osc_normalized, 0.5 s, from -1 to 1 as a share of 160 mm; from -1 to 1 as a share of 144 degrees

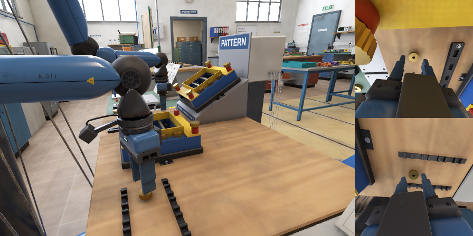R 361 -173 47, 1 0 -100, 48 -88 0, 40. L 422 406 46, 0 -1 -100, -1 -100 1, 46. Base. Camera 410 -526 313, 8 94 -34, 99 -10 -4

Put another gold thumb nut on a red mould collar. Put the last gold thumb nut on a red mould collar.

[0.003, 0.004, -0.164, 0.000, 0.000, 0.000, 0.02, 0.010, 0.000, -0.175, 0.000, 0.000, 0.000, 0.02, 0.000, 0.000, 0.000]
